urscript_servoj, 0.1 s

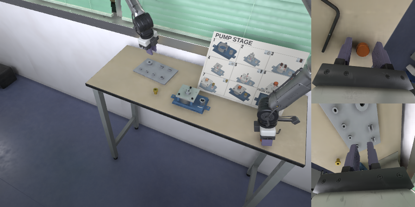R joints -38 43 -57 109 1 -60 -24, -113 -219 148, -26 3 -97, -97 0 26, 20. L joints -27 46 -58 70 -2 -35 8, -85 461 21, -13 26 -96, 90 45 0, 46. Torso joints 761. Base. Camera 624 460 798, -51 -45 -73, -66 75 0
servoj([-0.6707, 0.7545, -0.9918, 1.9102, 0.0253, -1.0446, -0.4267]) # right
rq_move(200) # right
servoj([-0.4745, 0.8100, -1.0204, 1.2208, -0.0436, -0.6064, 0.1400]) # left
rq_move(130) # left
set_torso([0.761])
set_base([0.000, 0.000, 0.0000])

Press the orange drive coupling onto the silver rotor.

servoj([-0.4745, 0.8100, -1.0219, 1.2212, -0.0494, -0.6072, 0.1376]) # left
rq_move(238) # left
